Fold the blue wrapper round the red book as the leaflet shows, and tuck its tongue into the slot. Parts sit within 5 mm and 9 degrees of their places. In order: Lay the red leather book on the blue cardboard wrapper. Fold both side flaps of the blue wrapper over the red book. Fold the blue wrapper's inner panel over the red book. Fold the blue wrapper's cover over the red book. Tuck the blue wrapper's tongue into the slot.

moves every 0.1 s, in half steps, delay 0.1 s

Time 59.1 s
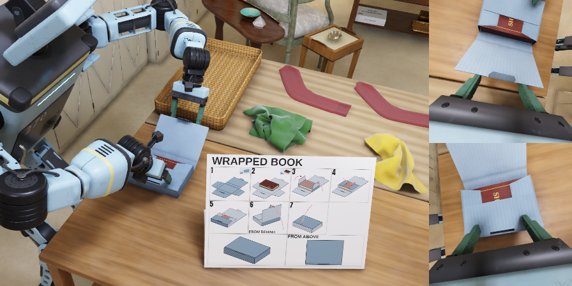C542 R464739473516588545594499467090e410669390 L484729526485590460406500534079e461677618

L475510428477500508500e516516479
L475532430
L479550440
L485548457
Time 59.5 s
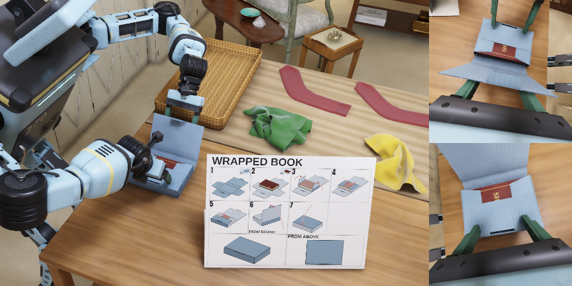C542 R464739473516588545594499467090e410669390 L479730512480582447406499535079e465680613

L489542471
L492522474
L492500474
L493478473506498497500
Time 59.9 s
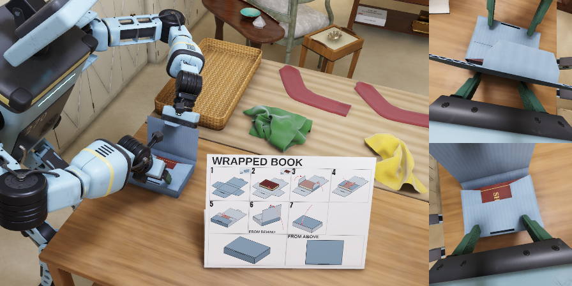C542 R464739473516588545594499467090e410669390 L476739504480582447406499534079e468684607

L492468470518498492500
L489472466527500490500
L488482468532500488500e531456421
L493494475535500488500e527456416
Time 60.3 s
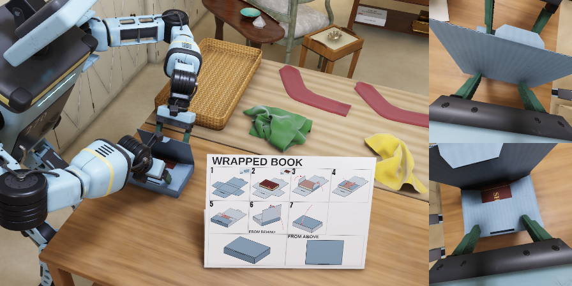C542 R464739473516588545594499467090e410669390 L474733497484589457406500534079e473679597

L497506482535500488500
L496512486532500488500
L497512489527500490500
L498512492521500491500
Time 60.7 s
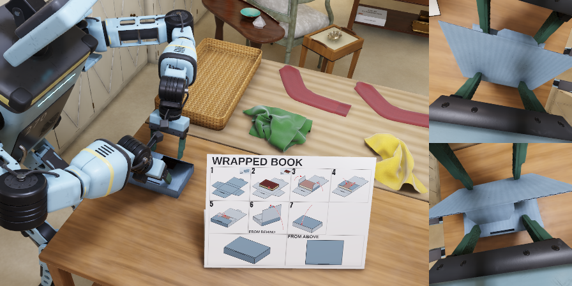C542 R464739473516588545594499467090e410669390 L472733493492598481406499534079e478671580

L499510495515500495500
L499506497506500497500
hold
hold
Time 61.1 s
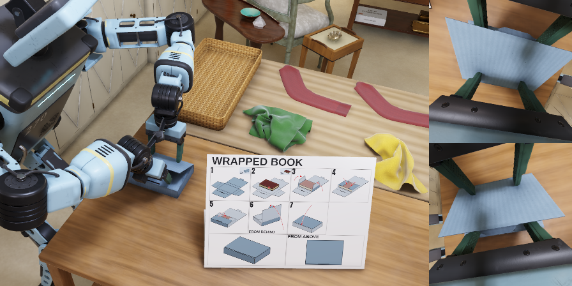C542 R464739473516588545594499467090e410669390 L472735492497600492406500534079e479670572

R497498494
R495486485
R492480477 L501504498503500499500
R489484471497500501500 L499504497506500497500
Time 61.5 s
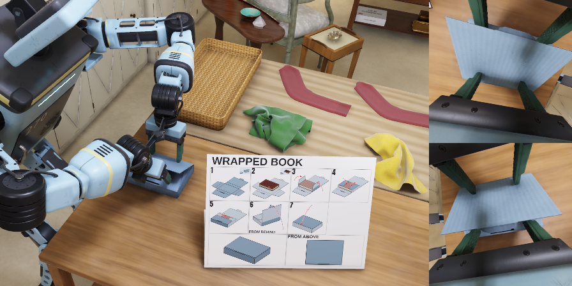C542 R464738472516588544594499467090e409669389 L472735492497600492406500534079e479670572

R486492460489500503500 L499506497508500498500
R484504452480500507500e490474494 L499508497505500499500
R486520460482500508500e497482501 L501508498
R490530473488500505500 L501510498
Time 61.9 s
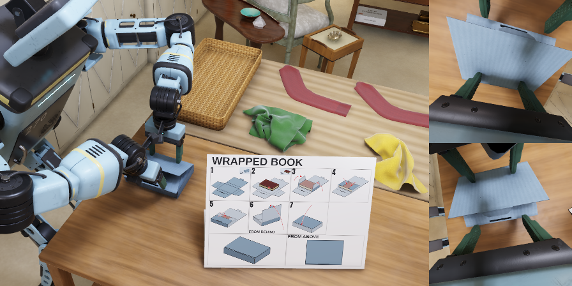C542 R461736464514592537594499467090e406665386 L471736491498600496406500534079e479669569

R497532489 L500510500
R502526504 L502510501
R507516516
R509506521 L502508504
